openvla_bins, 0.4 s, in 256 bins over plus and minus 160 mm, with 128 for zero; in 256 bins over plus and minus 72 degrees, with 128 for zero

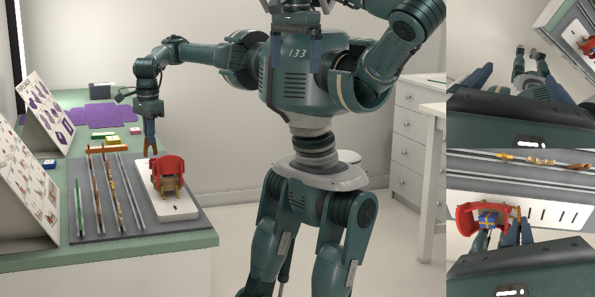R -217 -28 1757, 1 96 27, -56 -22 80, 6. L 162 -190 1352, 1 96 28, -62 -21 75, 110. Base. Camera 620, -1 -96 -27

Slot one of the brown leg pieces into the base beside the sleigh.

144 167 169 128 156 136 0 128 128 128 128 128 128 255 128 128 128
